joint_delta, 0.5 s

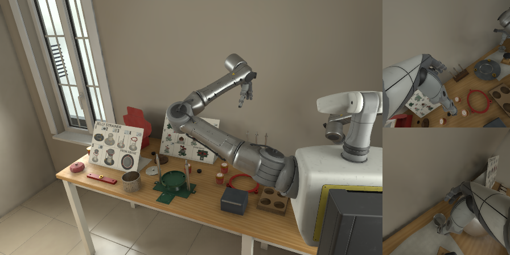R joints 100 42 -117 81 -107 72 -27, 719 -242 174, 34 6 -94, 17 -99 0, 72, tips 11 7 134, 26 95 136, 6 95 135, -11 44 72. L joints 83 82 -45 116 93 -82 38, 600 292 533, 0 0 -100, -94 34 0, 104, tips 9 10 133, 25 -112 135, 6 -113 135, -11 -113 131. Torso joints 776. Base. Camera -674 350 995, 89 16 -43, 14 -99 -6

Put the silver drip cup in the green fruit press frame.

R461488493471476473507501t500500500i500500500m500500500r500500500 L500500500499500500500500 B500500500
